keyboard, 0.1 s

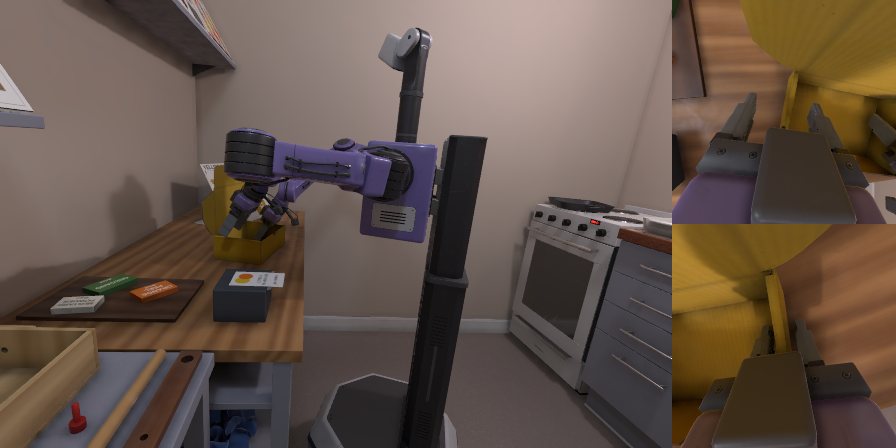R -266 352 1193, -49 87 7, 16 0 99, 34. L -302 264 954, -50 86 8, 16 0 99, 75. Base. Camera 377, 2 23 97, 100 -7 0

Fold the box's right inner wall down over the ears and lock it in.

R> a1 r22 L> d1 r1 s24 l3
